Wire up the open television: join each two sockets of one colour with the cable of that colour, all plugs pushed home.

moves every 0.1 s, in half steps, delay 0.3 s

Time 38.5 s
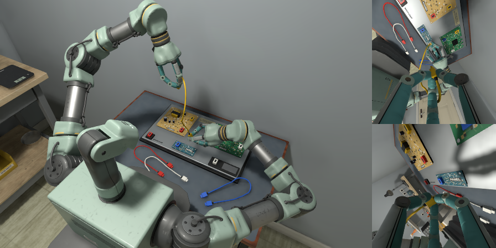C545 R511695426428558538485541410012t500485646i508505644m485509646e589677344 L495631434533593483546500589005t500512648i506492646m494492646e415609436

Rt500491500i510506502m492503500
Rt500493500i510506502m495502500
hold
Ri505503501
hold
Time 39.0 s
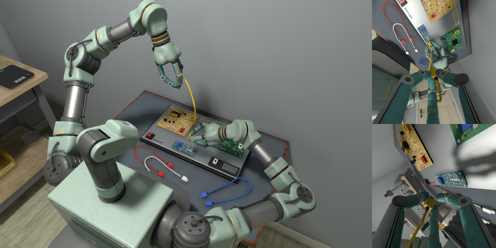C545 R511695426428558538485541410024t500479647i513508645m480512646e588677345 L495630434533593483546500589005t500512648i506492646m494492646e415609436

hold
R499496497
R501494496
R509490492i501500500
R519482487
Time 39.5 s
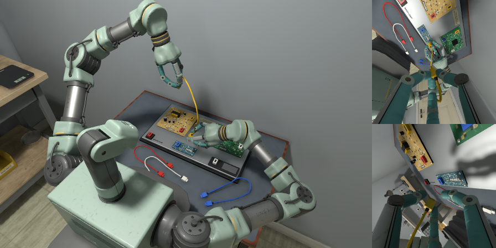C545 R511695426428558538485541410035t500474647i522513646m477513646e588677345 L495630434533593483546500589005t500512648i506492646m494492646e415609436

R527474481499502502500
R533468477495508503500
R532466470489516507500
R523468467480528510500
R513472466472542514500
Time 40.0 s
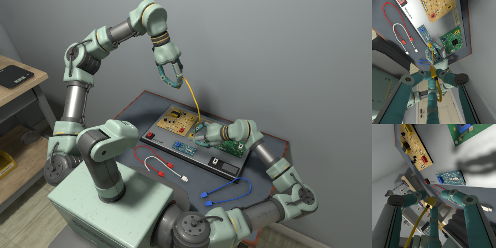C545 R513693424428558538485541410036t500474647i522513646m477513646e589676343 L495630434533593483546500589005t500512648i506492646m494492646e415609436

R500476468465552518500
R491480468461562523500
R487484469460566527500
R485486468461568532500
R485486468462570534500
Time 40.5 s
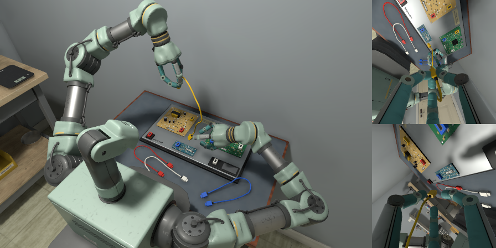C545 R518688420431558543469530410036t500474647i523513646m477513646e593673335 L496630434533593483546500589005t500512648i506492646m494492646e415609436

R485486468464568535500
R484486472466564533500
R485486474471558531500
R488488479477546526500
R490492484485534520500
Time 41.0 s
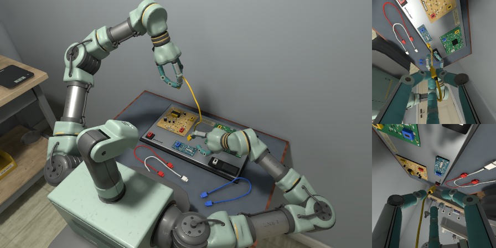C545 R516685414443559557428496431036t500474647i523513646m477513646e594671330 L495630434533593483546500589005t500512648i506492646m494492646e415609436

hold
hold
hold
hold
hold
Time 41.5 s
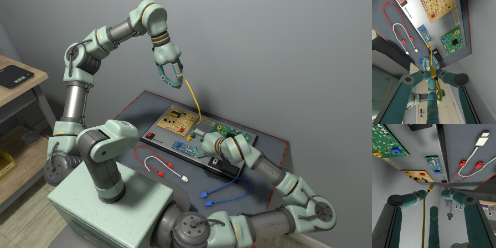C545 R515684410451559564413476456036t500474647i523513646m477513646e594670330 L495630434533593483546500589005t500512648i506492646m494492646e415609436

hold
hold
hold
R496498501
hold
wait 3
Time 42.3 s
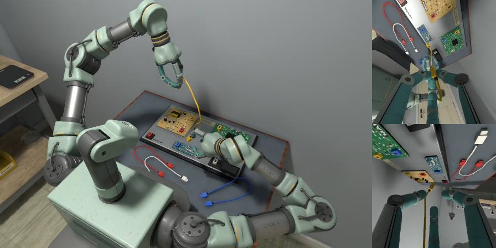C545 R515684410452559565413474458036t500474647i523513646m477513646e594670330 L496630434533593483546500589005t500512648i506492646m494492646e415609436

Rt500492500i488493501m512493501
hold
Ri486492500m513492500
Rm509495499
hold
hold
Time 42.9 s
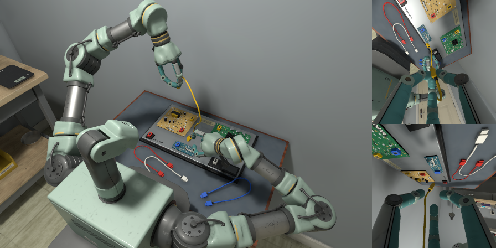C545 R514684410452559565413474458030t500468647i516509648m484509648e594670330 L495630434533593483546500589005t500512648i506492646m494492646e415609436

hold
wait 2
R492498504497496495500
R488500513497492491500
R478504524495488484500
R470508536494484479500
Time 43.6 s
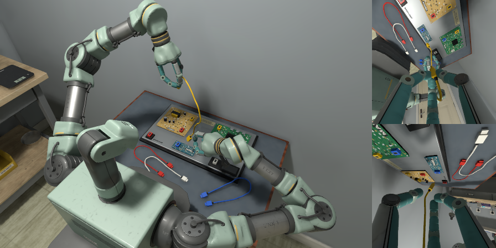C545 R514684410452559565413474458018t500466647i508504647m492504647e594670330 L495630434533593483546500589005t500512648i506492646m494492646e415609436

R464514541495482477500
R463518543494482479500
R467522538497488484500
R471524533
R477524526
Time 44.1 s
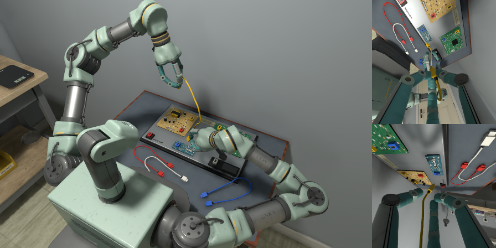C545 R510686416453566558415482451018t500466647i508504647m492504647e592667340 L496630434533593483546500589005t500512648i506492646m494492646e415609436

R479524519
R485518514e490508518
R489514509
hold
hold
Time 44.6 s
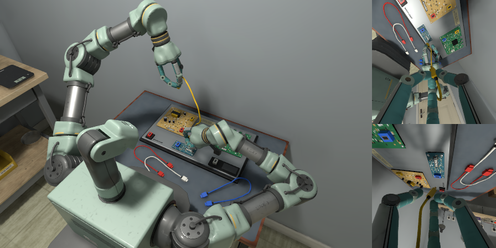C545 R506690421454569556416486448018t500466647i508504647m492504647e588668349 L495630434533593483546500589005t500512648i506492646m494492646e415609436

hold
hold
Rt500510500i496498497m504498497
Rt500522500
Rt500523499
Rt500520497
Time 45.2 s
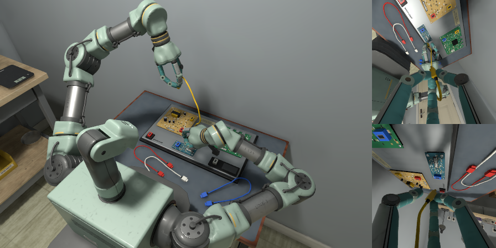C545 R505692423454569556416486448018t500466647i508504647m492504647e587668351 L495630434533593483546500589005t500512648i506492646m494492646e415609436

Rt500527492i496497497
Rt500528490i493493495m505494496
Rt500530486i490487492m507488493
Rt500535478i487479488m509480490
Rt500536471i486474485m511473485
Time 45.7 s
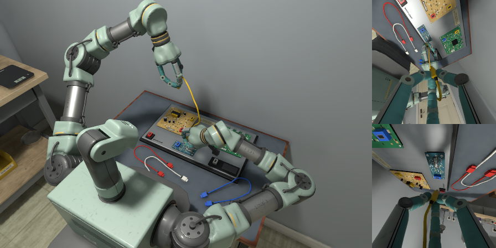C545 R505692423454569556416486448007t500488649i507509647m494509647e587668351 L495630434533593483546500589005t500512648i506492646m494492646e415609436

Rt500536468m513470482
hold
hold
Rt500500499m506505500
Rt500497502
